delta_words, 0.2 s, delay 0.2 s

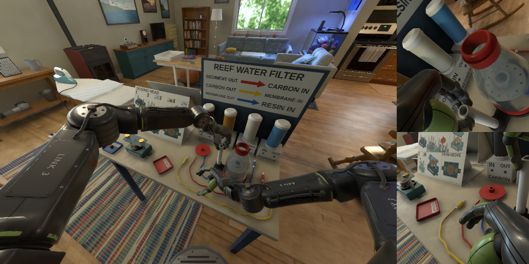R 2 537 276, -75 66 1, 1 -1 100, 71, tips 15 4 124, 24 90 125, 7 91 125, -10 40 67, -22 39 59. L 104 467 418, 1 100 1, -91 2 -40, 12, tips 15 -31 124, 24 -59 126, 6 -57 125, -10 -43 56, -22 -42 51. Base. Head 0 42. Camera 625, -1 67 75, 100 1 0

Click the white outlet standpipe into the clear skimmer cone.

R right 0 open 1t500500500i500500500m500499500r500500500l500500500 L down 15 near 1 tipaway 0 close 11t504471489i496518492m499510496r500500500l501500500
